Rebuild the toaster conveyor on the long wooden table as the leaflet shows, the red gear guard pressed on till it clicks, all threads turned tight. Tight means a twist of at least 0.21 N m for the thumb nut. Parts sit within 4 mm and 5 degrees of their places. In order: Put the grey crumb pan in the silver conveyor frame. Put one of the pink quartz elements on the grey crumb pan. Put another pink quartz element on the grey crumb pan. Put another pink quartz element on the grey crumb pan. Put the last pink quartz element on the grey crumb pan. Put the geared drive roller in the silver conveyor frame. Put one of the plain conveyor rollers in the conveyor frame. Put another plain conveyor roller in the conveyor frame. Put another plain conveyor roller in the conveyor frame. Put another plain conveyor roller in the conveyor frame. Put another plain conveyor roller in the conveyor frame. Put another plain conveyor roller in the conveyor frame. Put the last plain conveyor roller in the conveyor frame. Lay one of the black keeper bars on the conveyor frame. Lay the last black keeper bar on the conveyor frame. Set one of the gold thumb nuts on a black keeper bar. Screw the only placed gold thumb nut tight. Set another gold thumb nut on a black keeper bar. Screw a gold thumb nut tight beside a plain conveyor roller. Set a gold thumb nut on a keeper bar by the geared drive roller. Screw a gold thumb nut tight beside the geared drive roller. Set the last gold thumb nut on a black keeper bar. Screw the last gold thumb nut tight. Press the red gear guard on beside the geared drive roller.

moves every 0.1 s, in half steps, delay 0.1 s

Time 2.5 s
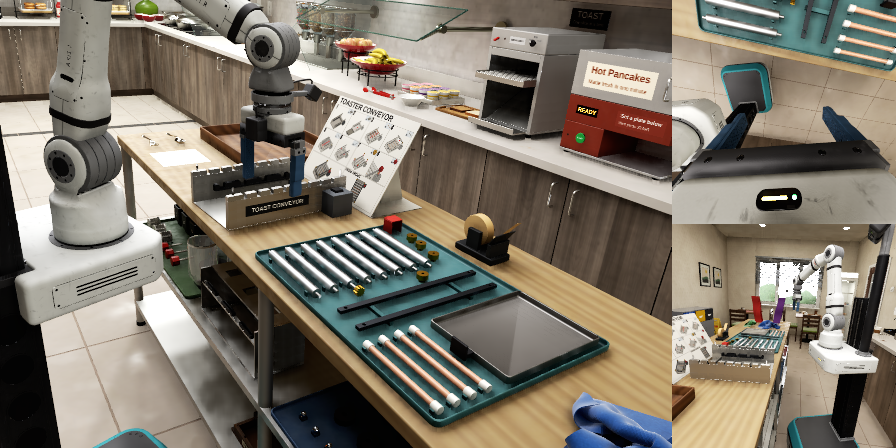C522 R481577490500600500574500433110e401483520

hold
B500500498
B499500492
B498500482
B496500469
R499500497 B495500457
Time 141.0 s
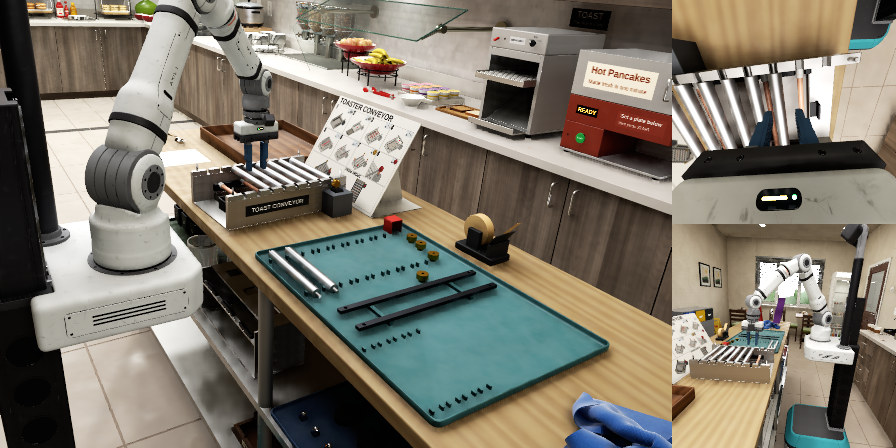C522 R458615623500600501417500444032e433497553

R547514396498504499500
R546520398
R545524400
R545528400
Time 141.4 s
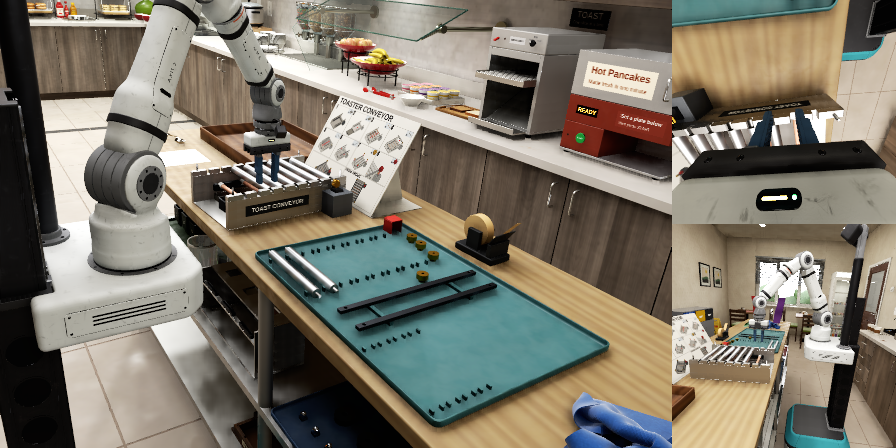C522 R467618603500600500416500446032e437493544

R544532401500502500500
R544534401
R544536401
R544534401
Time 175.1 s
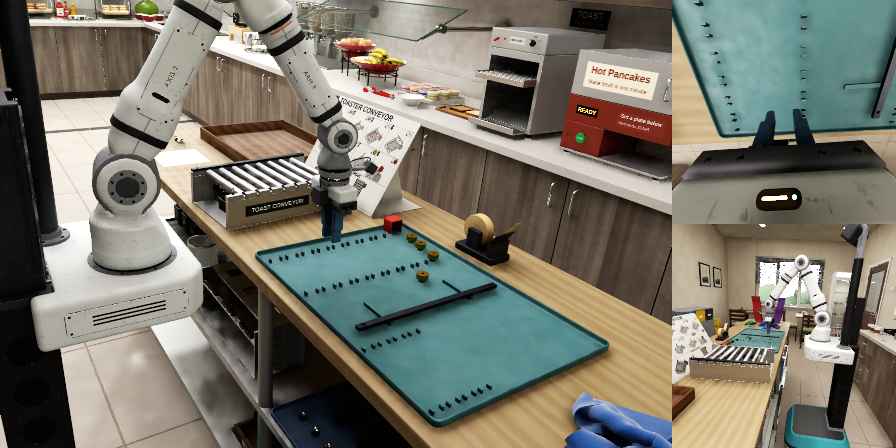C522 R511624534500600501555501417025e458492515

R553506388498502499500
R553508388
R554506390
R552508394
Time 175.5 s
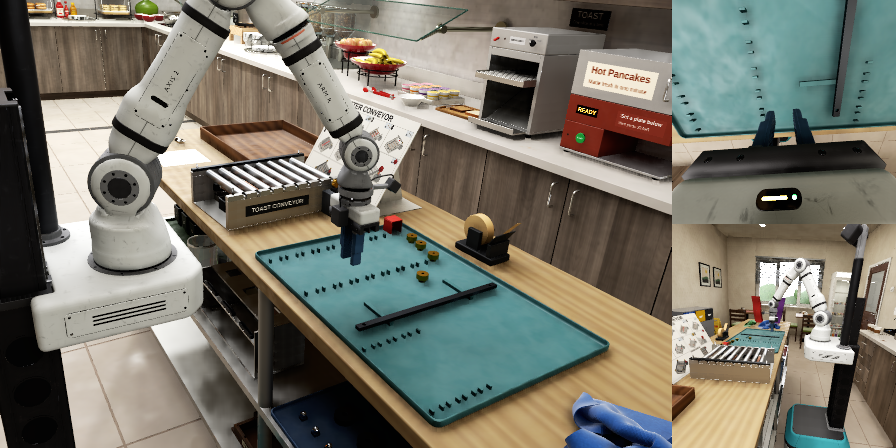C522 R520625515500600501554501416025e462494508

R549506401498502499500
R538506421
R527502444
R512502473
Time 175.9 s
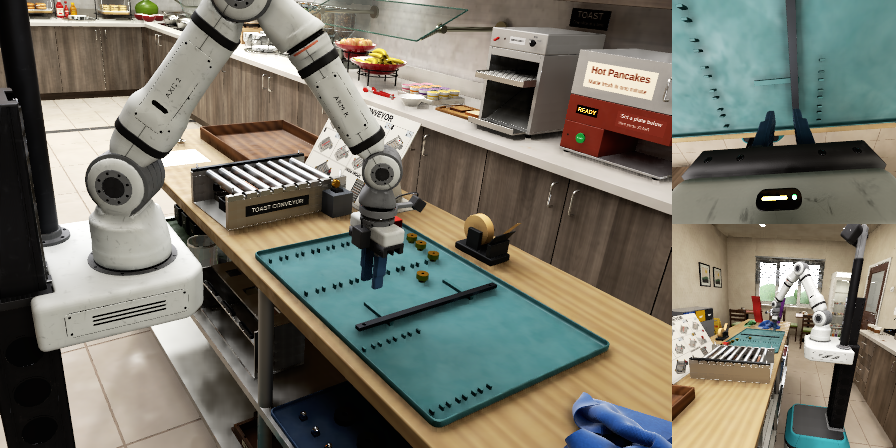C522 R530627495500600501553501415025e469498499

R504500491
hold
hold
hold
R518506513
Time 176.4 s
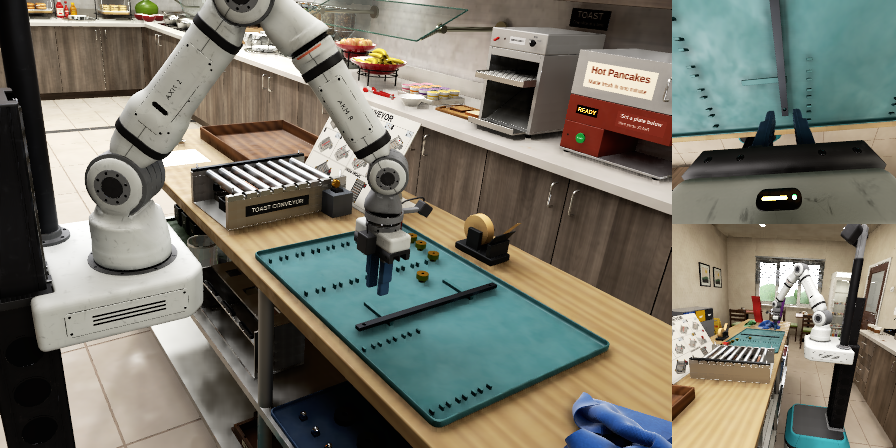C522 R531627492500600500553500415025e470499497

R538512523
R560522538
R574526546
R581530549
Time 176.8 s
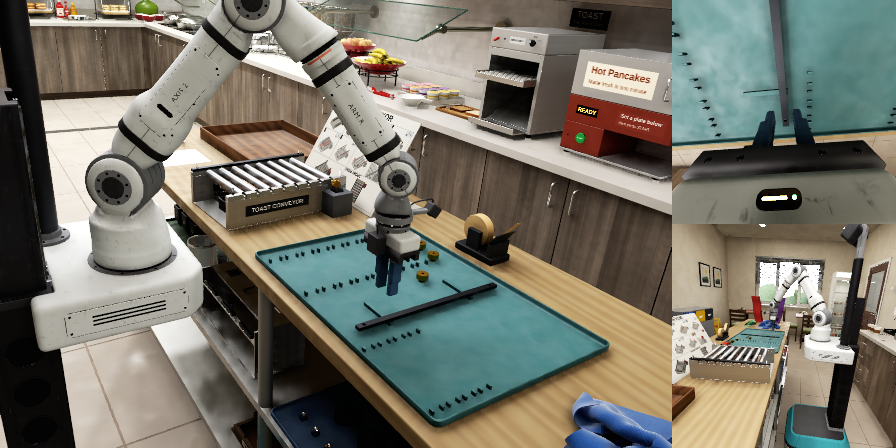C522 R540630497500600500553500415025e478505500

R584532551
R583534550
R575538547
R556540536
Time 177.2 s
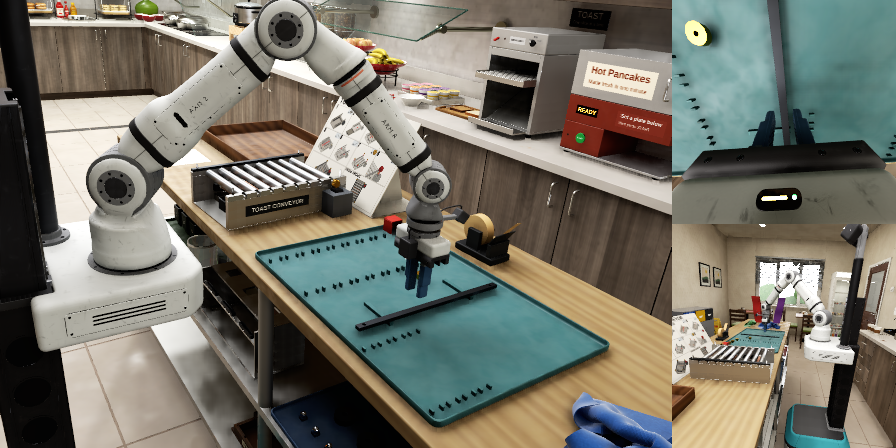C522 R556636508500600500553500415025e489517505

R540540524
R518540513
R506538505
R500524500
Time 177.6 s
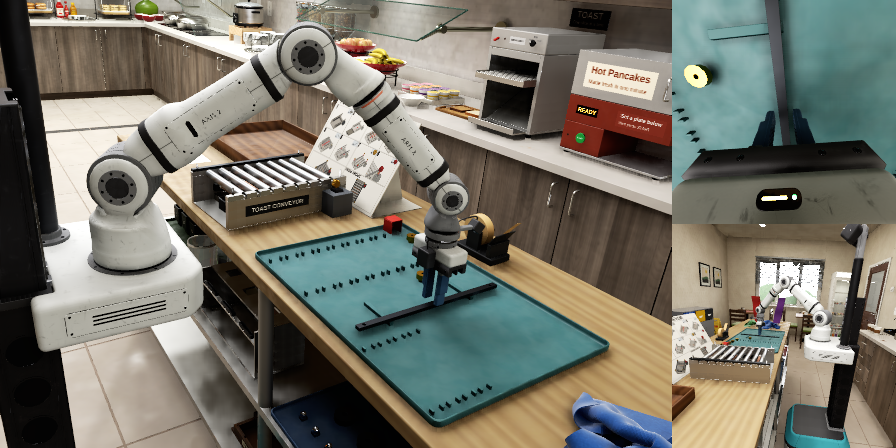C522 R563644512500600500553500415025e494523507

hold
hold
hold
R500500500500500500475
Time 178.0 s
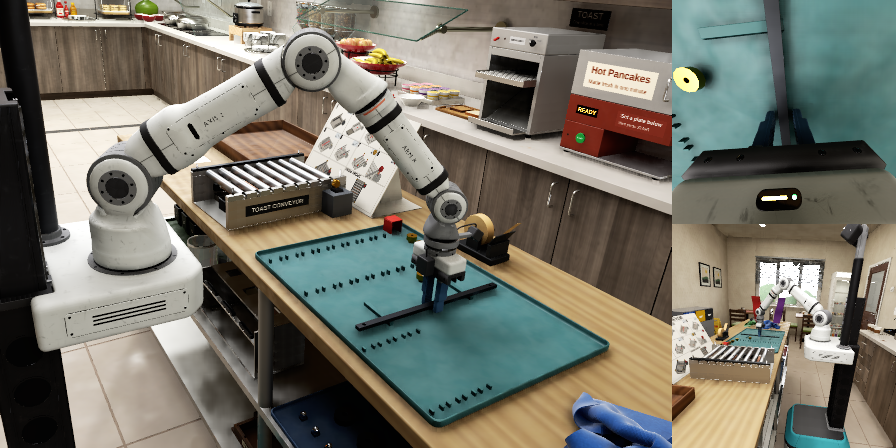C522 R563647512500600500553500415025e495525507

hold
hold
hold
hold
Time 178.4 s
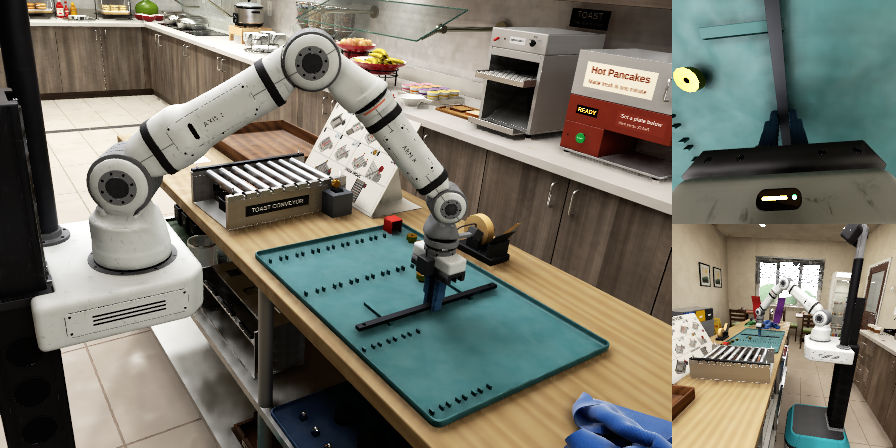C522 R563647512500600500553500415014e496525507

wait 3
R500472500
R497442501
R489412515
R476406533
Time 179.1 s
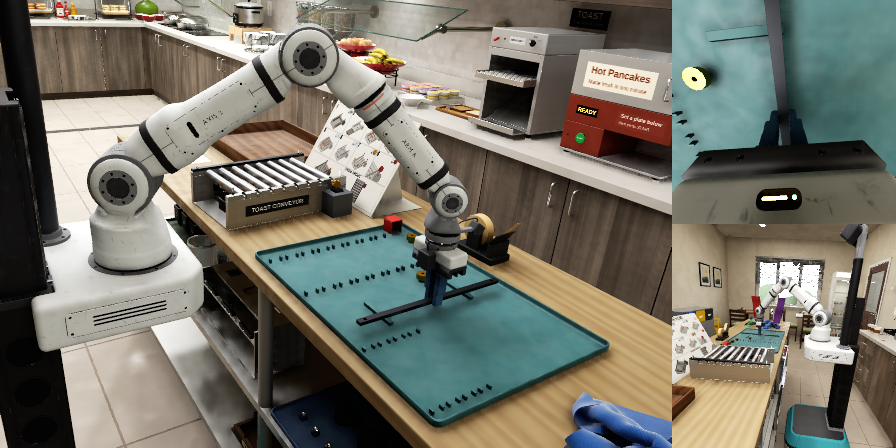C522 R563642512500600500553500415013e493522507

R460418559500498500500
R442440579
R432462592
R430474598502498501500
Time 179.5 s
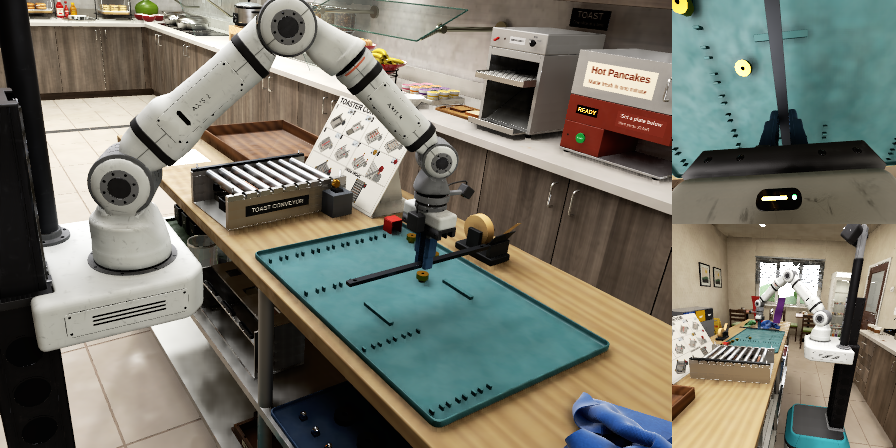C522 R554625525501600500554500416013e480508514

R431482600502496501500
R431482600
R429482600499498502500
R430482598499498502500
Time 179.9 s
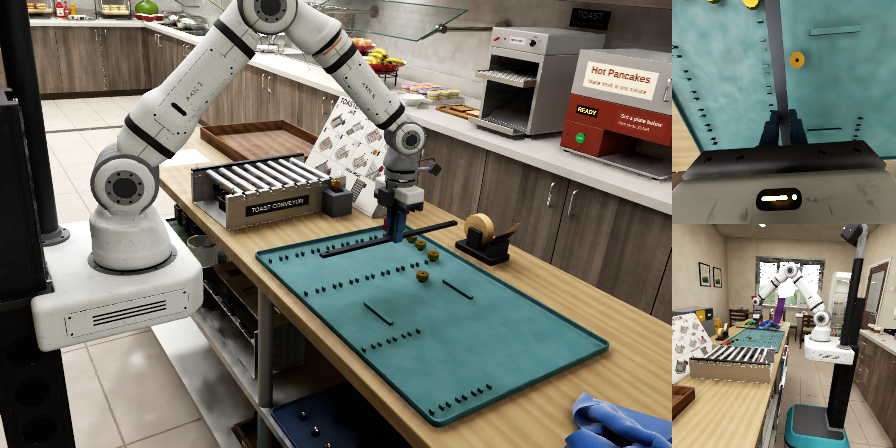C522 R541622542501600500555500417013e473503521

R430482598500496500500
R430484598
R429482600502498501500
R430484598501498503500
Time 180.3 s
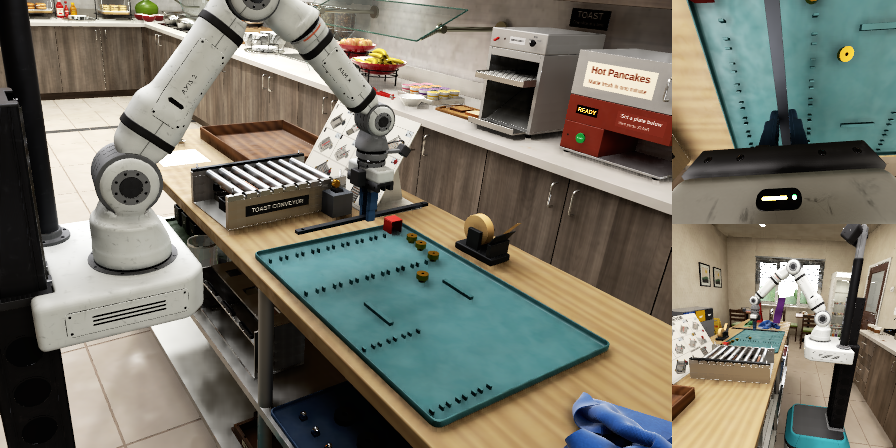C522 R525618564501600500557499418013e462499531

R432484599
R432484599502498501500
R429486600
R429490600500498500500
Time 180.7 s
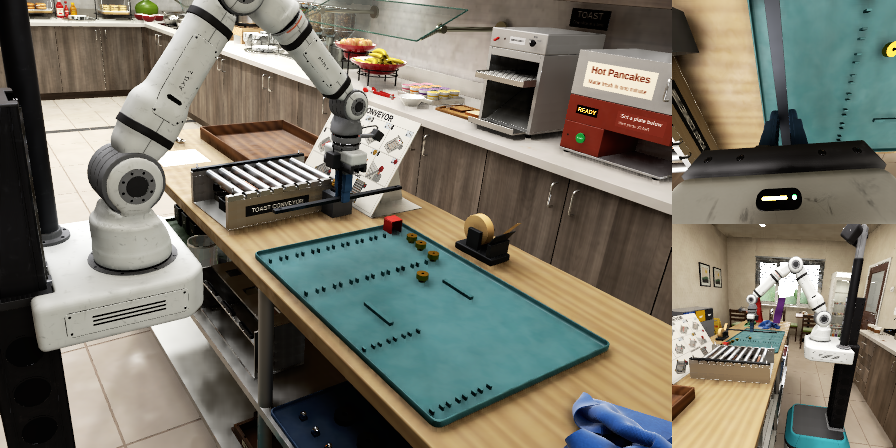C522 R512615581500600500558500418013e456498537

R429494600500498500500
R429498600
R431500596
R437502588
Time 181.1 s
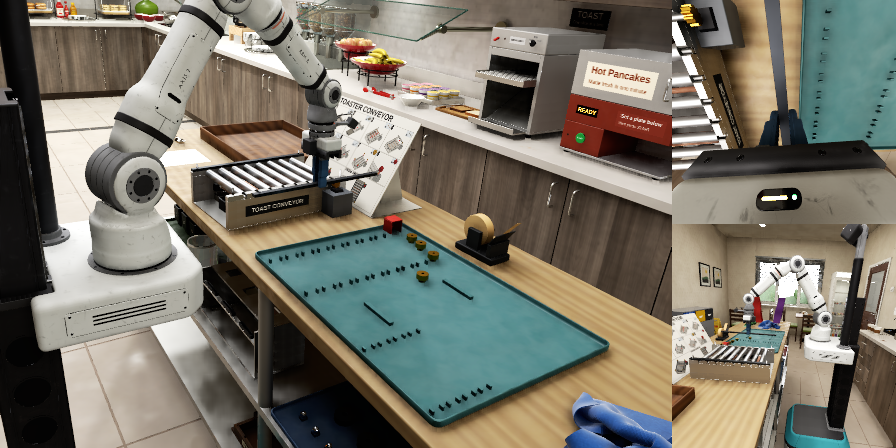C522 R498614601500600500559499419013e450499545

R451502570
R465502548
R483498523
hold
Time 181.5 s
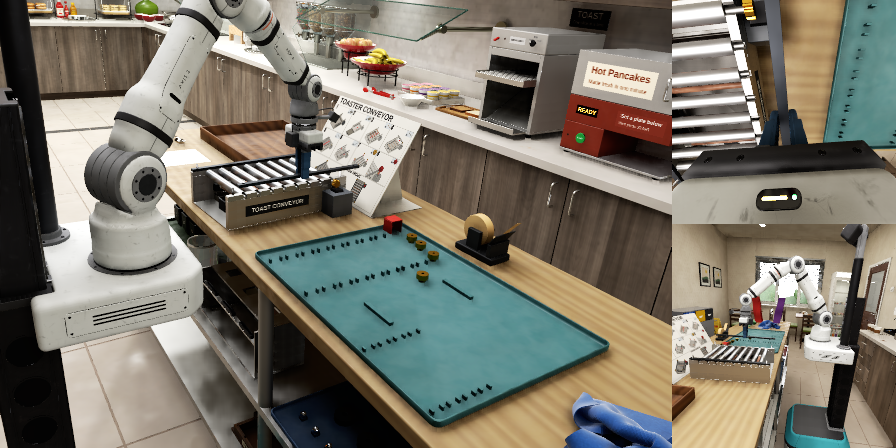C522 R487614616500600500559500419013e446501553

R500498500
hold
hold
R489502515
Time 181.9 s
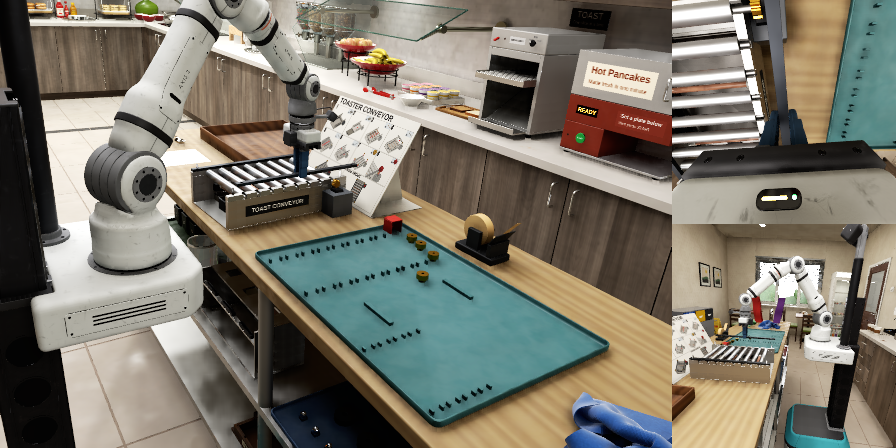C522 R486614617500600500559500419013e446501553

R478506530
R470512543
R467514544
R476518533
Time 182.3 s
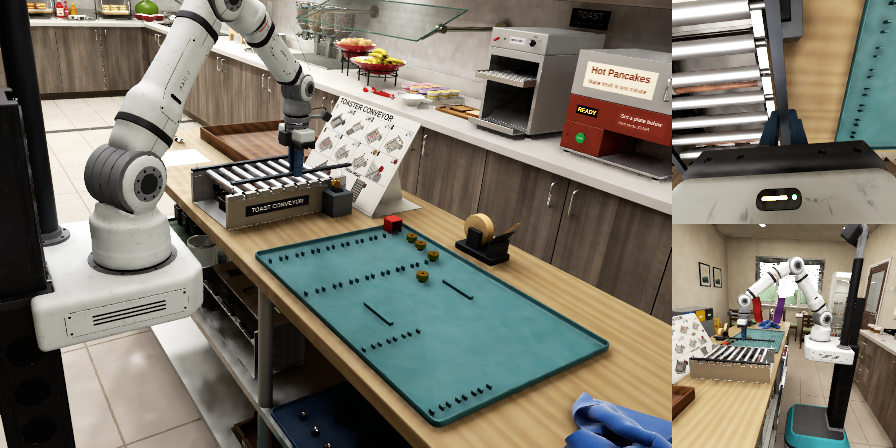C522 R482616623500600500559500419013e445503556

R486522518
R497518507
R499510502
R499504502
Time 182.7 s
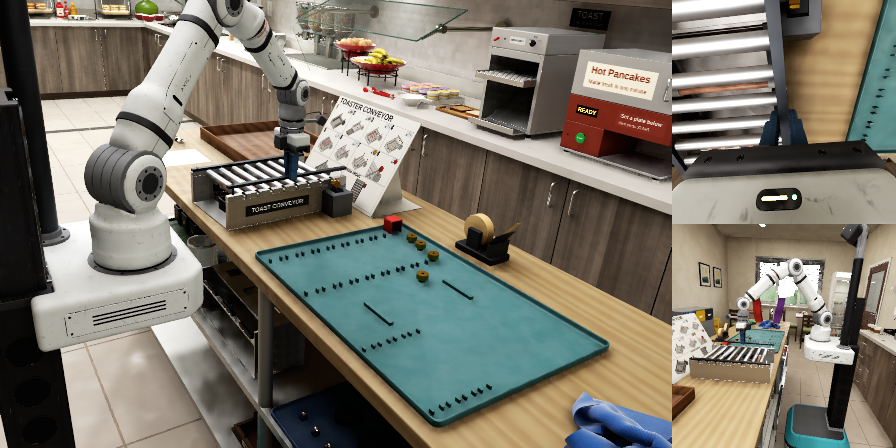C522 R479620626500600500559500419013e444506560

R497502501
R498504499
R499502497
R501502498
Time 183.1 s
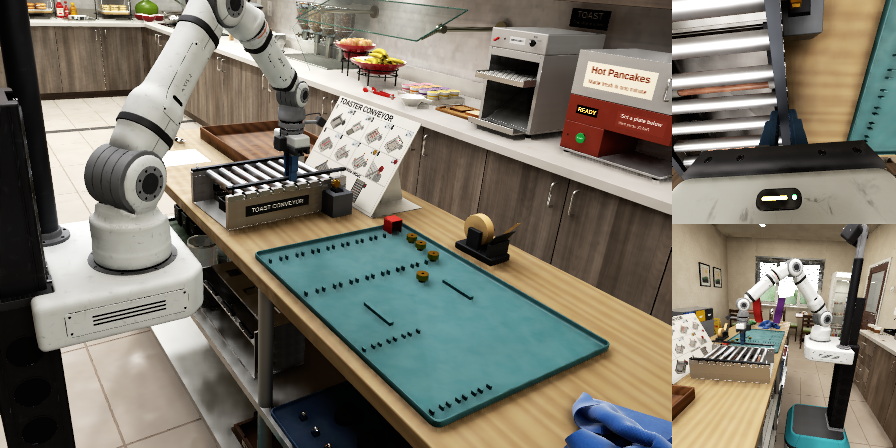C522 R479621626500600500559500419013e445506561

R503504499
R503510499
R500514500
R498516499
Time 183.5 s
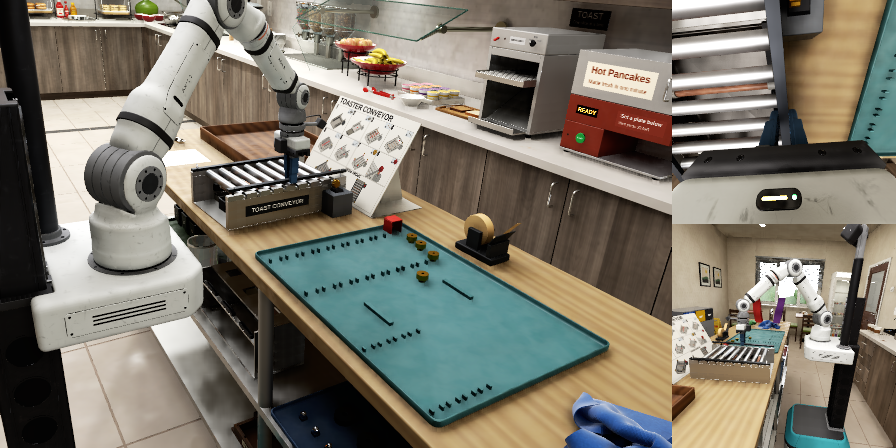C522 R479622626500600500559500419013e445507561

R498516499
R500510500
R500504500
hold
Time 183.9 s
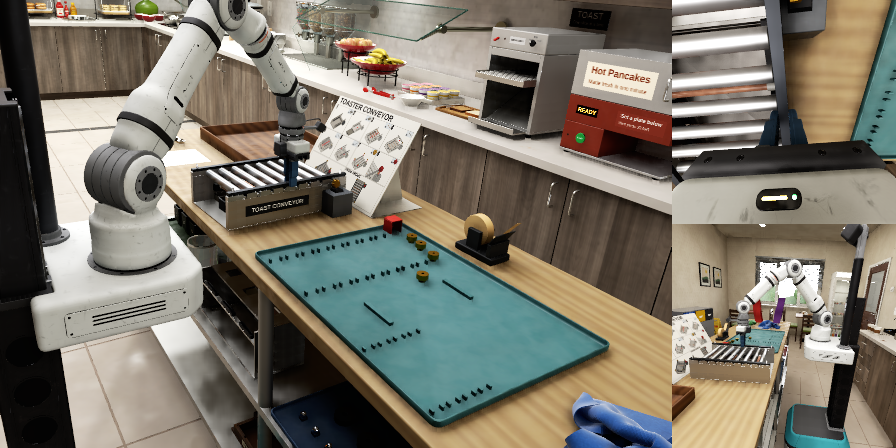C522 R479624626500600500559500419013e446508562

hold
R500506500500500500512
hold
hold
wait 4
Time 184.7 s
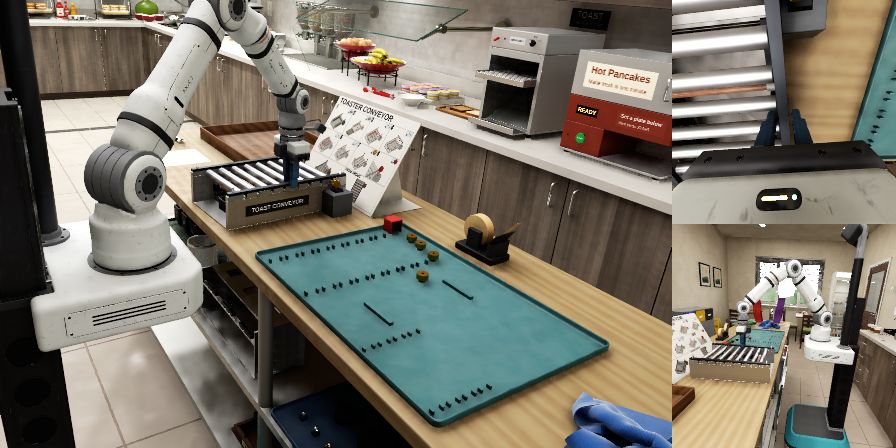C522 R479625626500600500559500419025e446508562

hold
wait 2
R500474500
R503448497500500500515
R523434478
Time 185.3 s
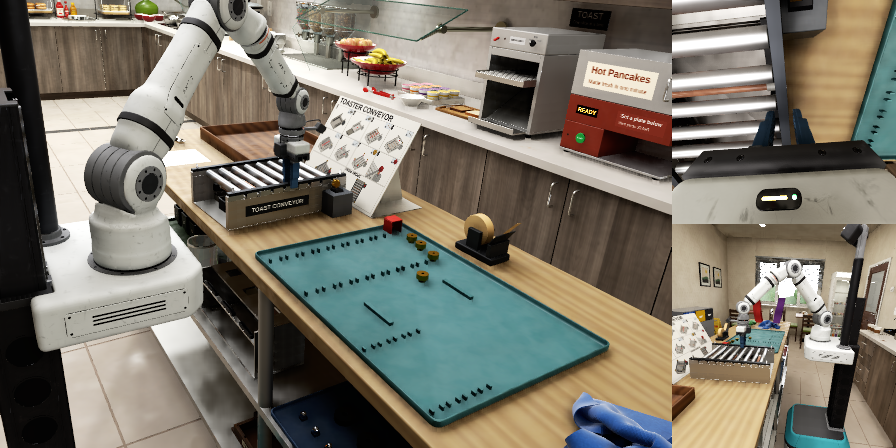C522 R479624626500600500559500419025e445507562

R546444451
R569472430500502500500
R577498421
R579516417500502500500
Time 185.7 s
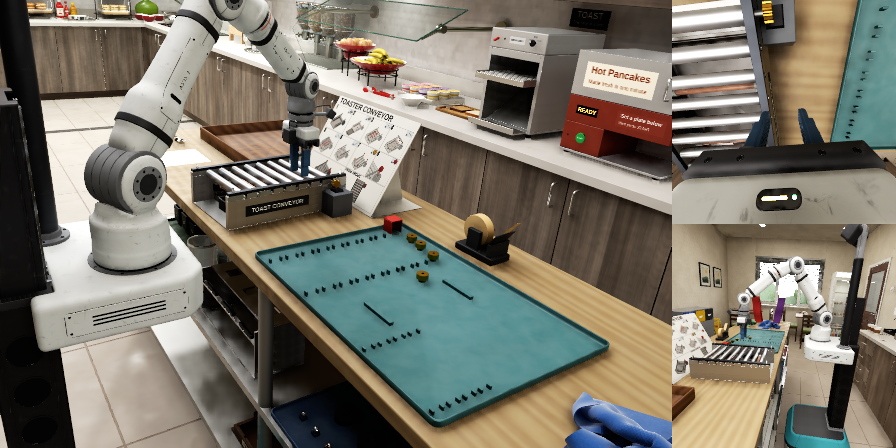C522 R487613618500600500559500419040e446502554

R580522415
R582524414498502499500
R582524416
R582522416500502500500
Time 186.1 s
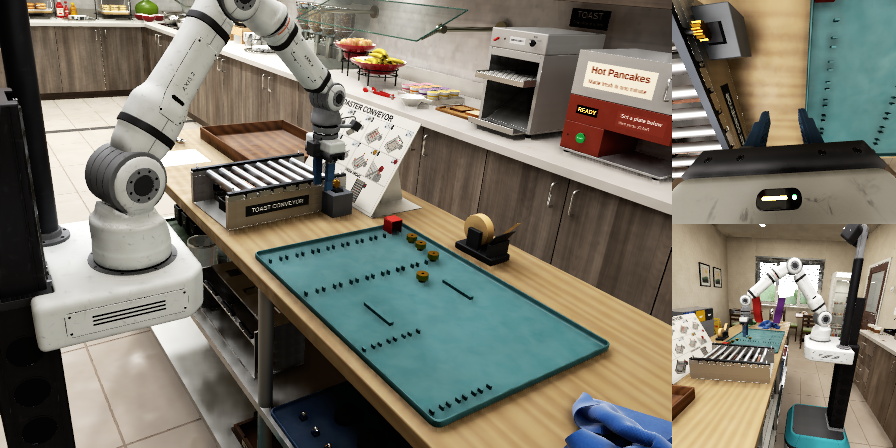C522 R506618599500600500557500418040e457502546

R580522415500502500500
R580522415
R579522417499502497500
R582522416
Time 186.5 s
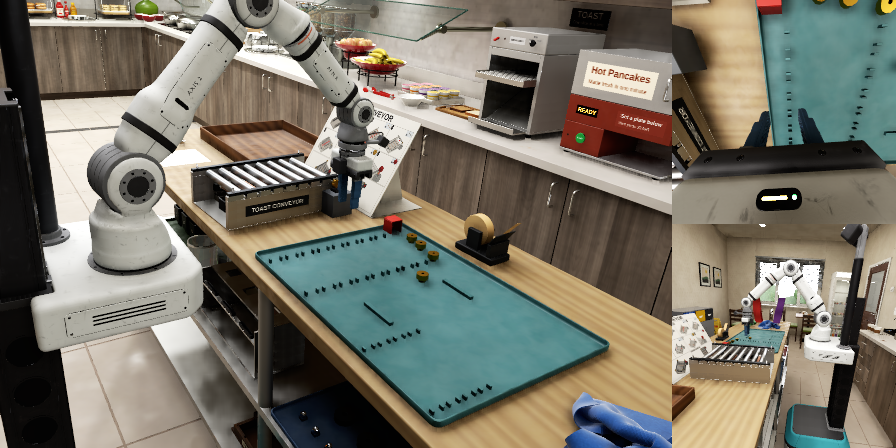C522 R520622585499600500557501418040e464504541

R582522416500502500500
R582524416500502500500
R582524416
R580522415498502499500
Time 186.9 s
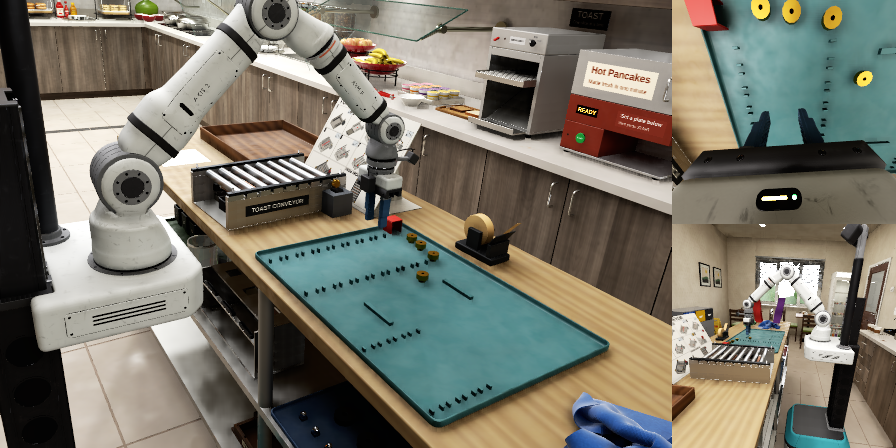C522 R537626569499600501555501417040e474509534

R579522417
R577522421499502497500
R571520425501502498500
R555514441
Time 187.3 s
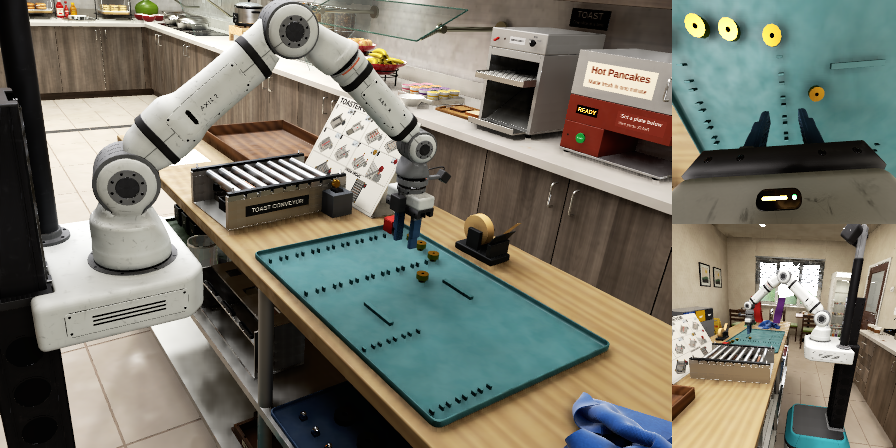C522 R555632550500600500554500416040e487517525

R538510460
R520504480
hold
hold
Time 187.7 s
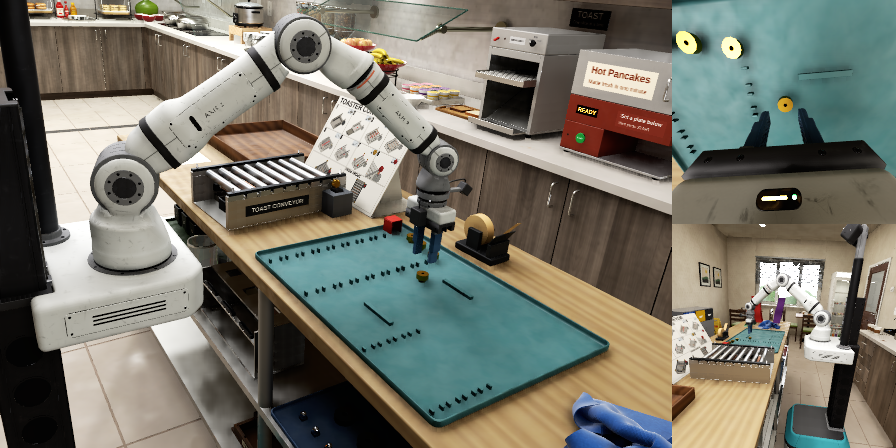C522 R562633543500600501554501416040e490520523

hold
hold
hold
R500518500
R500536500
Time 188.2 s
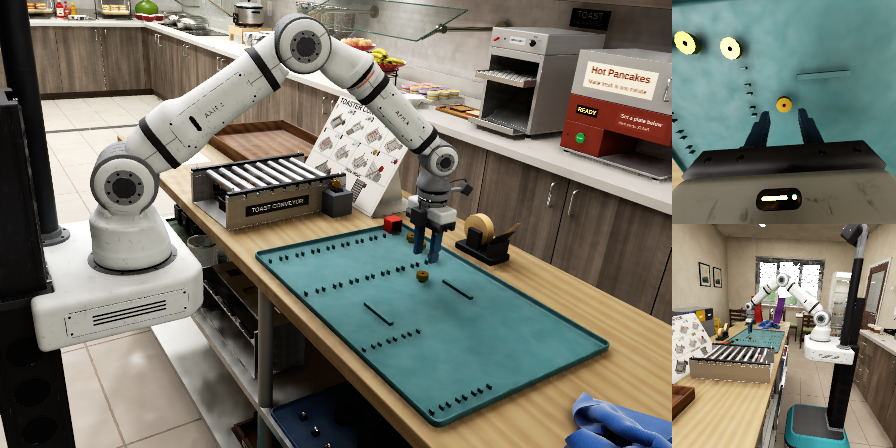C522 R562633543500600501554501416040e490520523

R500548500
R500546500500502500500
R499542502
R497536501
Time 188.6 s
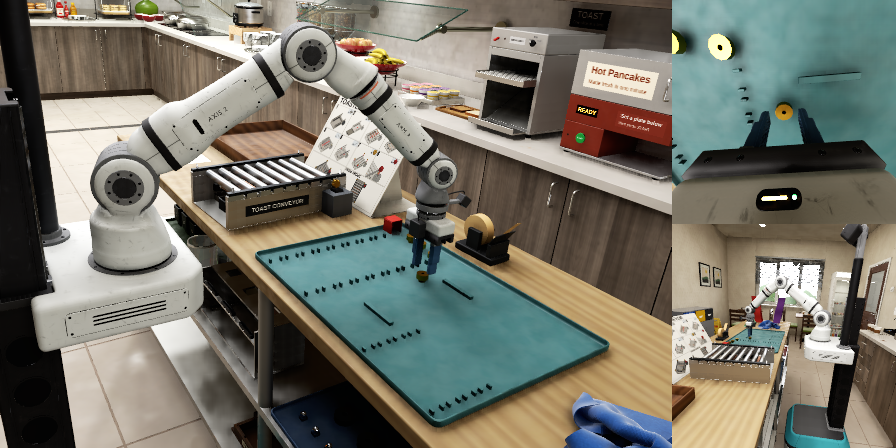C522 R562641543500600501554501416040e493524523

R500522500
hold
hold
hold
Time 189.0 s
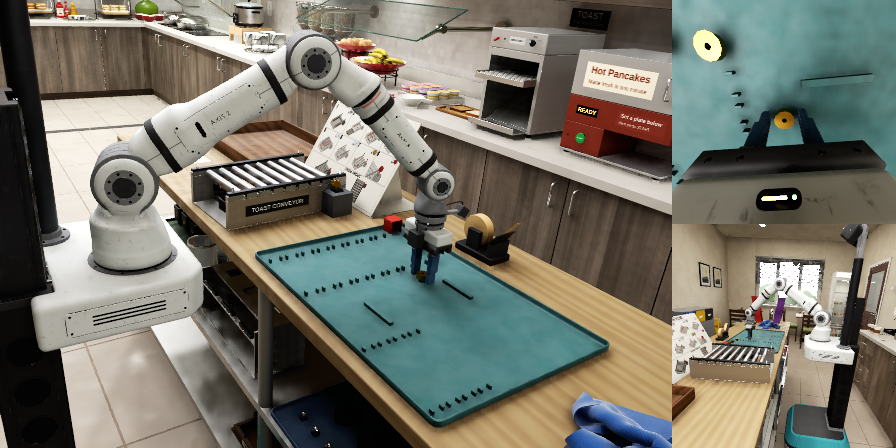C522 R562646543500600501553501415040e495527524

R498498499500500500460
hold
R500500500
hold
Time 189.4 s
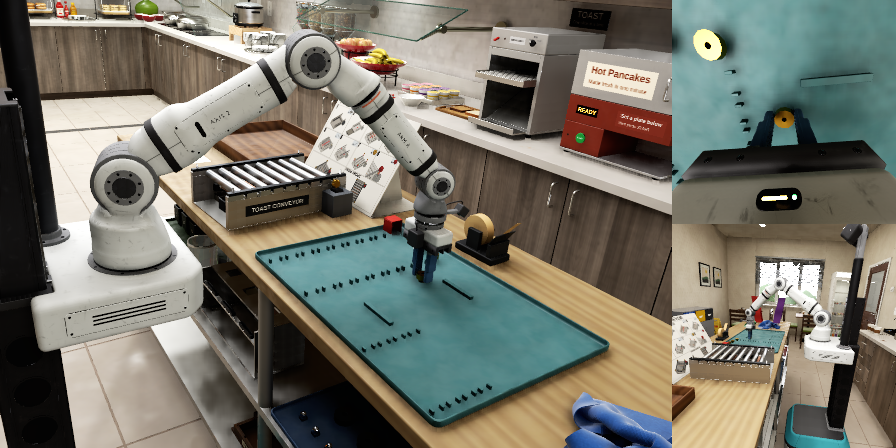C522 R562646543500600501553501415027e494527524

hold
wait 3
R500474500
R497446503500496500500
R474422515500476500500
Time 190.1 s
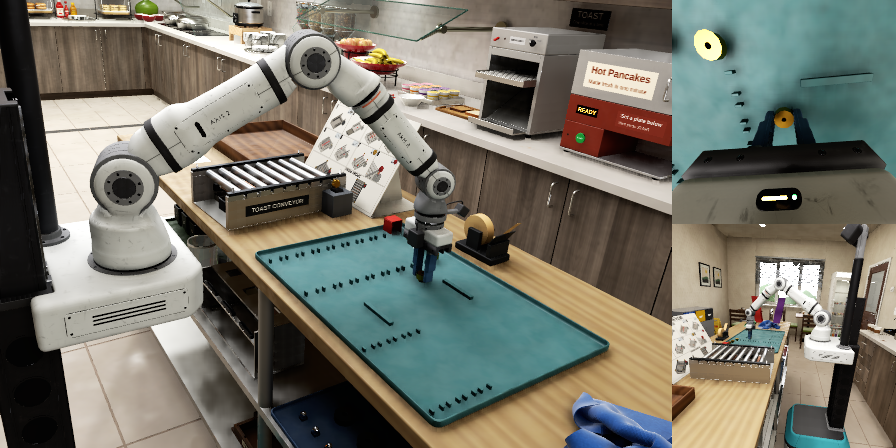C522 R562643543500600501553501415027e493524523

R446420528500452500500
R418434540498428499500
R404454549498414499500
R395468554499408502500
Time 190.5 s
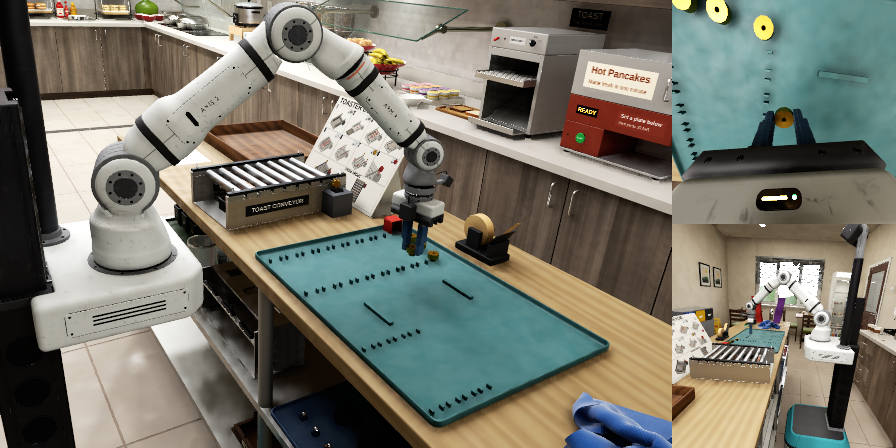C522 R553630548501600500576500434027e484514525

R395472554499406502500
R393472553499406502500
R393470553500406500500
R395470554502406501500
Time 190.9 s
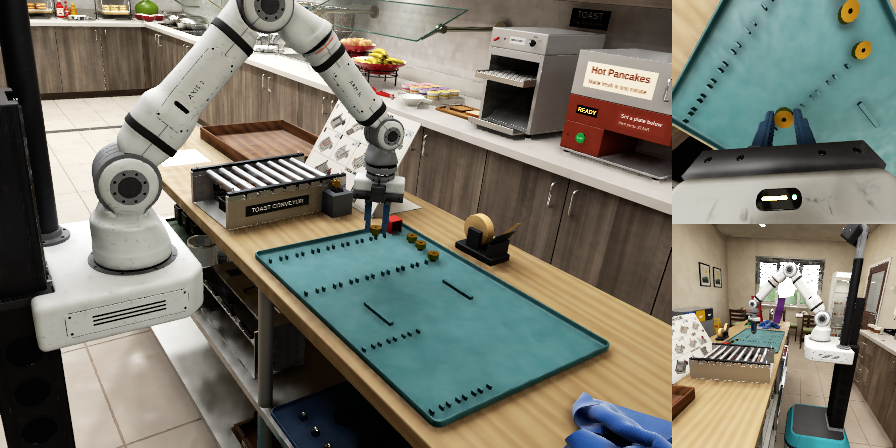C522 R531625558501600500600499494027e470503529

R395470554501406503500
R395472554499406502500
R395472554499406502500
R395470554500406500500
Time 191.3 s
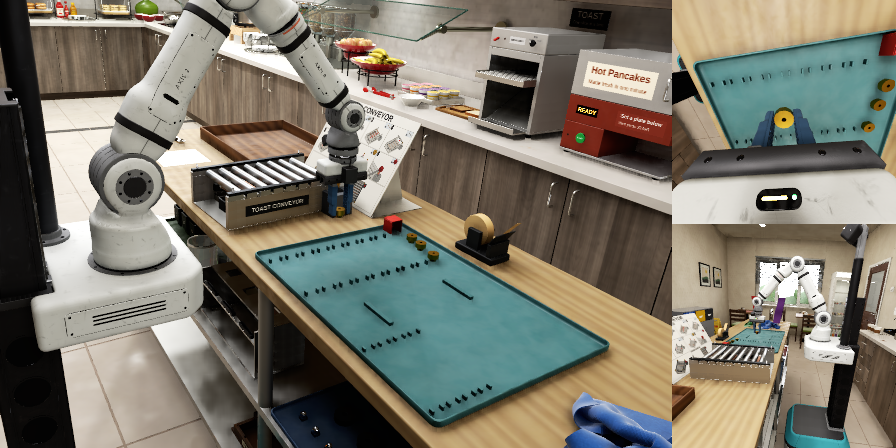C522 R507618570501600500578500563027e452494531

R395470554500406500500
R392472555499406502500
R392474555499406502500
R395478554501406503500
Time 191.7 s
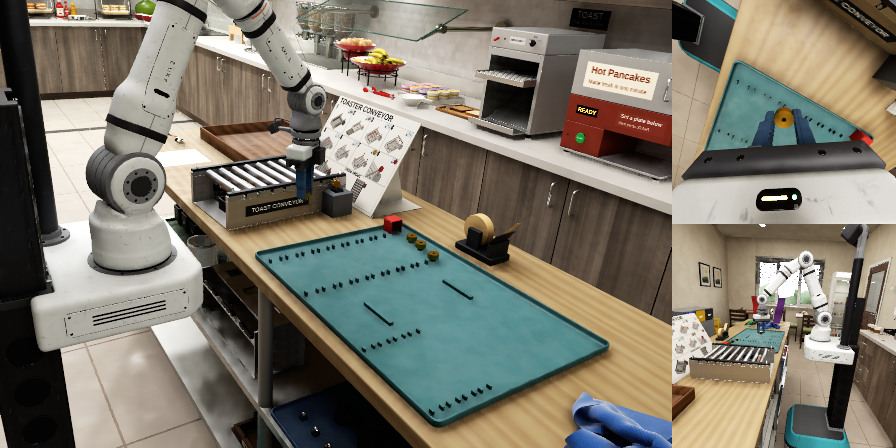C522 R486613580501600499523500597027e439489531

R394480555501406503500
R392484555501406503500
R391488556500406500500
R395490554500408500500
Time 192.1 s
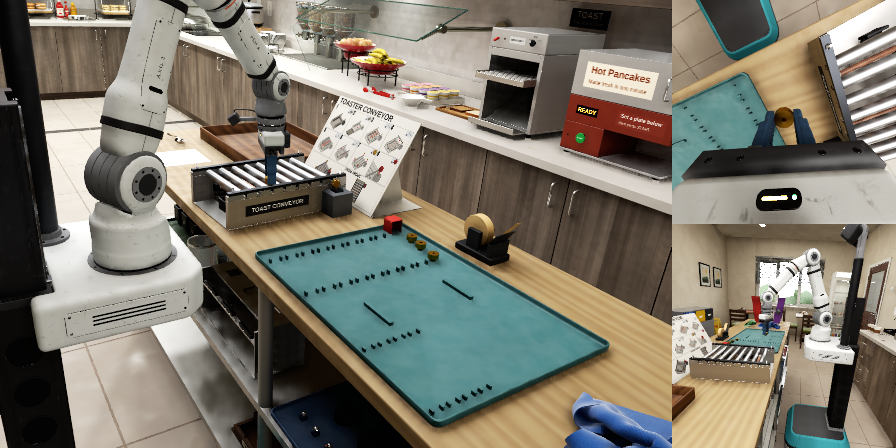C522 R464609591500600500459500591027e429487532

R403492551499416502500
R425494541501434503500
R448498529501454503500
R474498515501476503500
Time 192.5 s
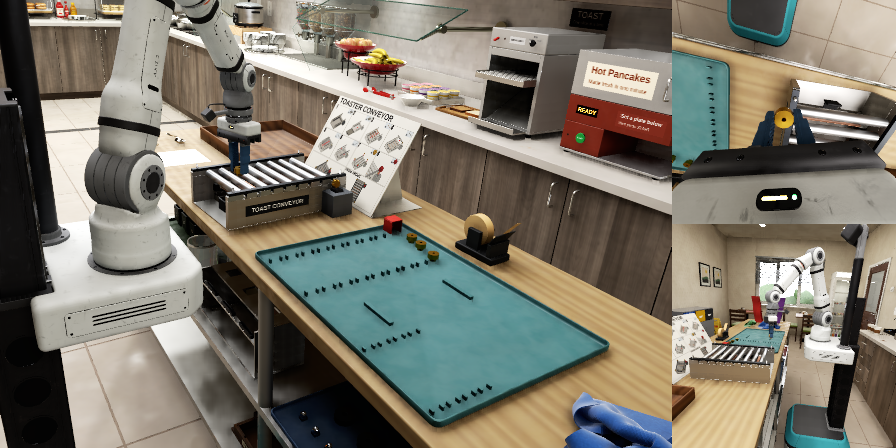C522 R447608598501600500421501561027e424487534

hold
hold
hold
hold
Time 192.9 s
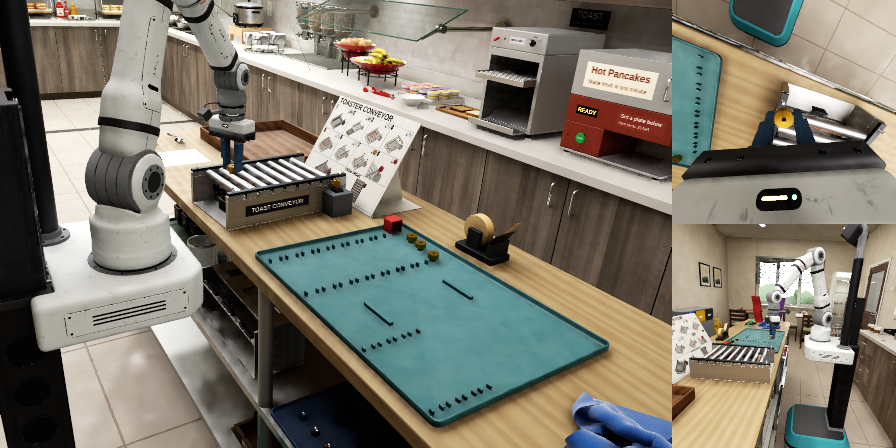C522 R444608600499600500415500552027e423487534

R502518501
R502536501
R502546501
R500542500
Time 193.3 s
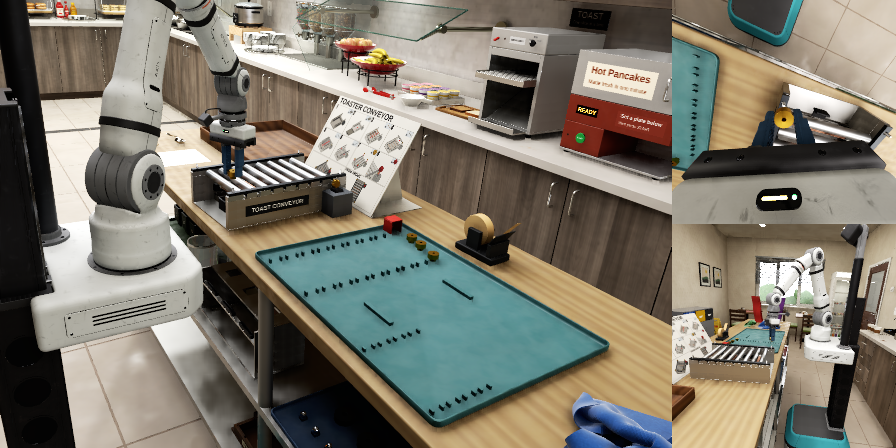C522 R444613601499600500415500552027e425489539

R498532499
R498522499
R500516500
R502516501
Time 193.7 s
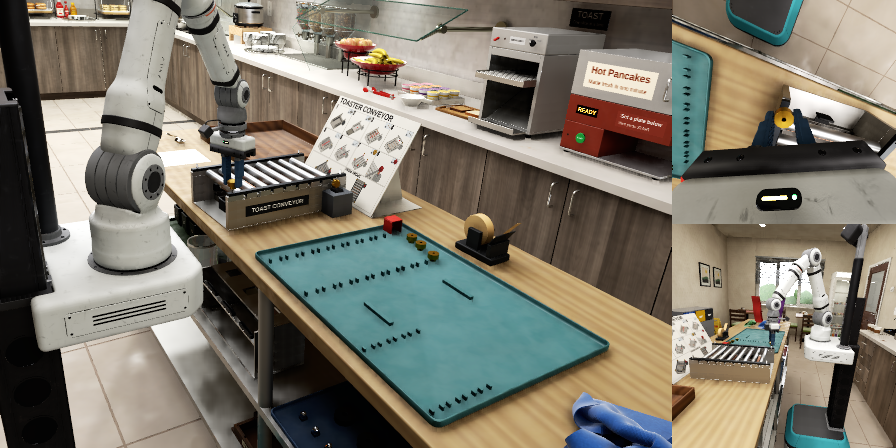C522 R444618600500600500415500552027e426490542

R502512501
hold
hold
R501504503501548498500
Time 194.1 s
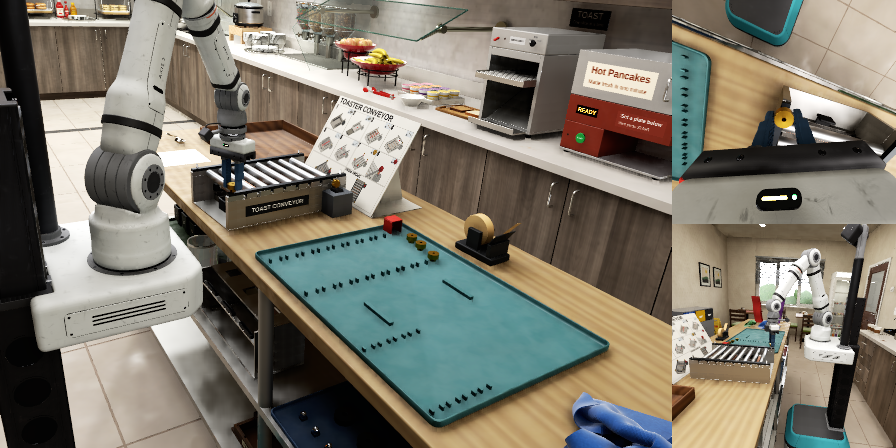C522 R444620600499600500415500552027e426491543

R502504501501598498500
R502504501500628500500
R502504501500630500500
R502504501500630500500
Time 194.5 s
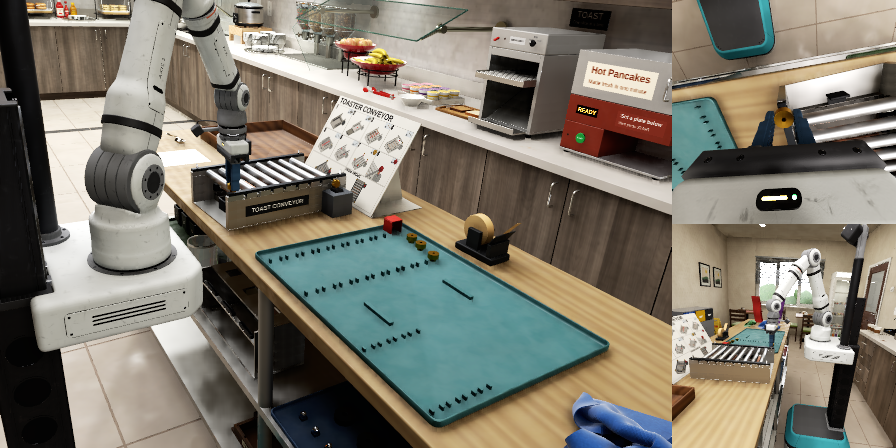C522 R444620600500600500474500596026e426491543

R502504501500630500500
R500504500500632500500
R500504500500630500500
R500504500500630500500
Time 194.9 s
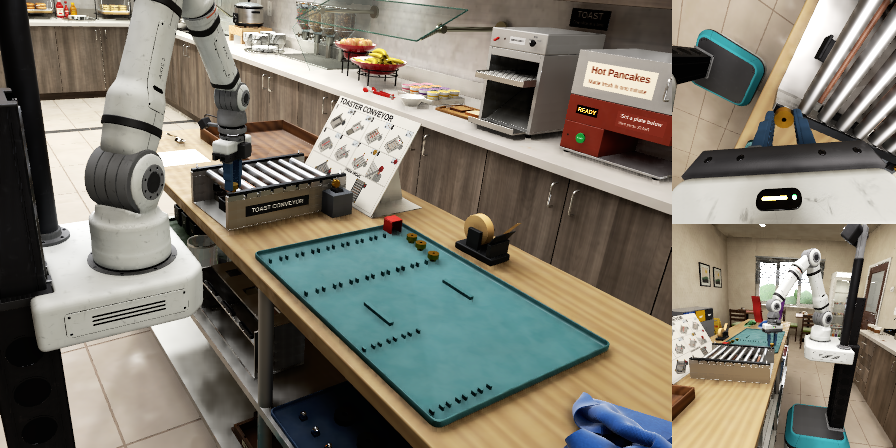C522 R444620600500600500549500587026e426491543

R500504500500630500500
R500504500500630500500
R500504500500630500500
R500504500500632500500
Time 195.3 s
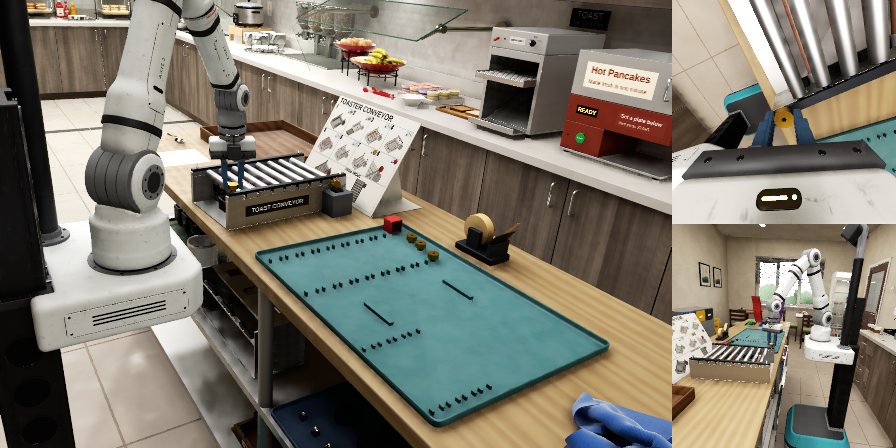C522 R444620600500600500600500505026e426490543

R500504500500632500500
R500504500500630500500
R497504501500630500500
R499504502500630500500
